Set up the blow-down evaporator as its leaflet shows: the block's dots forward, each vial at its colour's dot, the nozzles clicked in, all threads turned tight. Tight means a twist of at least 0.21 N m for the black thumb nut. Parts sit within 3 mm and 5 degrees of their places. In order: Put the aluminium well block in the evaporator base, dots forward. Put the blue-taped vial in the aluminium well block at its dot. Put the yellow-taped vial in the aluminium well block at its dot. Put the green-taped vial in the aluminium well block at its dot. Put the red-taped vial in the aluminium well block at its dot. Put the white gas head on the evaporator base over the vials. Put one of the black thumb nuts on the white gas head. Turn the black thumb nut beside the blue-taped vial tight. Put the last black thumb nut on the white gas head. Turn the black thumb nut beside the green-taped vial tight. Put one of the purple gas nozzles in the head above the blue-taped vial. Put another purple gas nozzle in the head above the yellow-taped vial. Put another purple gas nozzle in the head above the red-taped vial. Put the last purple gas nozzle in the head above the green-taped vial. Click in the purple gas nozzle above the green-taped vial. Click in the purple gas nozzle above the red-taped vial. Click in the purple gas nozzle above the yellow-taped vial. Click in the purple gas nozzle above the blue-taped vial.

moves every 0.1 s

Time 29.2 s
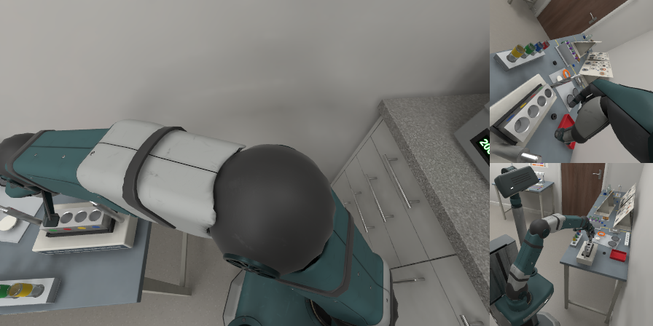C558 R398619307498595530400499496033t515514624i516580625m506544574e508545268

R531490541502506500500t500502500i500497500m500500501
R534499543502507500500t499502500m500500501
R536504543502507499500t499497500
R538506541502507499500t500499500
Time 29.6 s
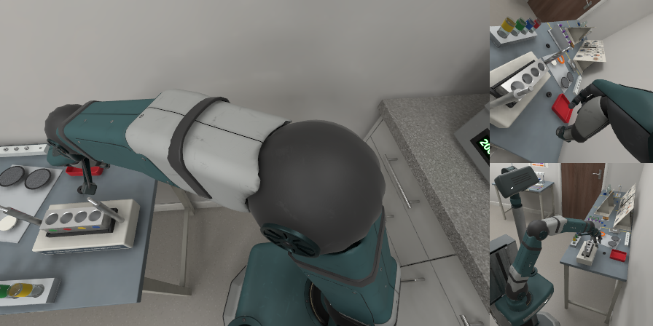C558 R413619324501594533400499505028t515518624i516576625m506544574e516541271

R540507539503507500500
R541506538503507500500
R542506537503507499500
R543507535502507499500
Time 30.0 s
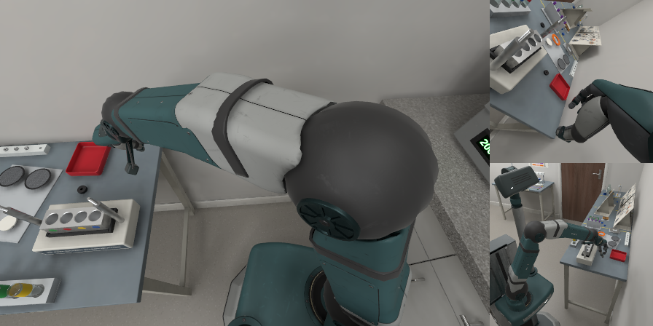C558 R430621339505593536401499516028t515517624i516576625m506544574e523538273

R545507533502508499500
R547506532503508499500
R548507530503508499500
R549507528503508499500
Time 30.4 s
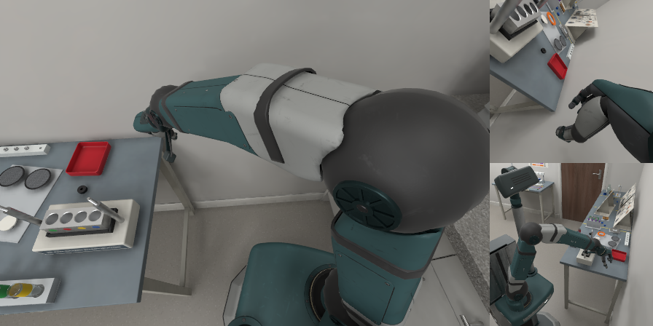C558 R449624352509592538404499527028t515517624i516576625m506544574e530536273

R550507526503508499500
R551507523503508498500
R552507521502508498500
R552507519502508498500
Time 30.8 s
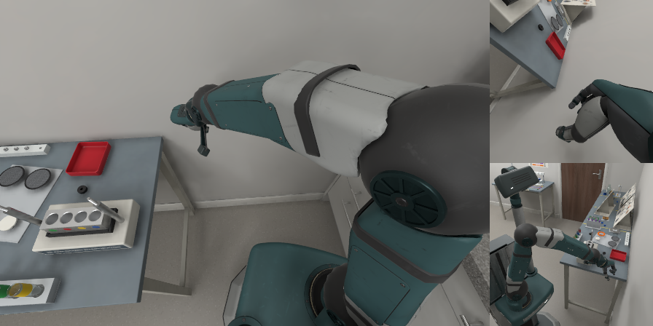C558 R470627361515590540407499538028t515517624i516576625m506544574e537535273

R553507517503508498500
R554508515503508498500
R555508512502508498500
R551507509502508498500
